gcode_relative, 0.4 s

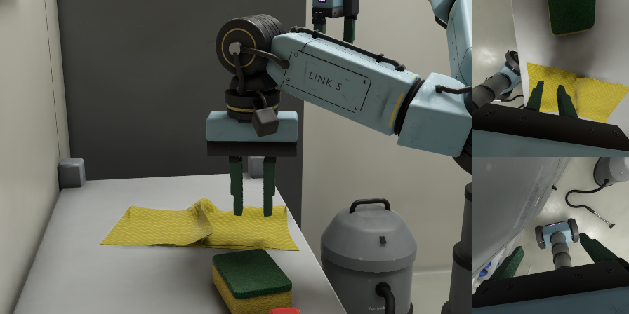R 356 12 1133, 0 0 -100, 0 -100 0, 110. L 160 568 1011, 0 0 -100, 84 54 -1, 27. Camera -294 1190 1314, 59 -76 -29, -79 -61 -1

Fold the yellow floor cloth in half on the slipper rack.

T2 G91 G1 X55.0 Y28.7 Z7.2 A-0.1 B0.1 C2.2 S58.5
